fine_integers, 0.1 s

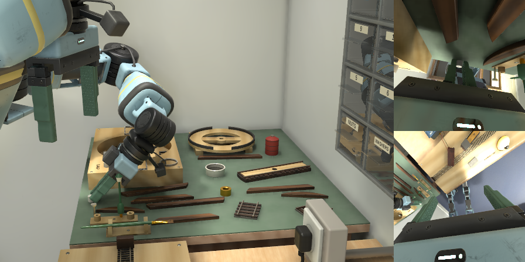R 422 -95 1119, 0 0 -100, 0 -100 0, 110. L 264 271 819, -62 -26 -74, 38 -92 0, 15. Base. Camera 756 -687 1316, -24 92 -31, 97 25 0
42164,-9471,111861,-31412,3,9,11000,26382,27141,81944,27555,5451,-10574,1515,0,0,0

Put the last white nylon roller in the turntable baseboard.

42157,-9473,111864,-31412,2,8,11000,26381,27140,82745,27564,5455,-10550,1124,-9,-6,2
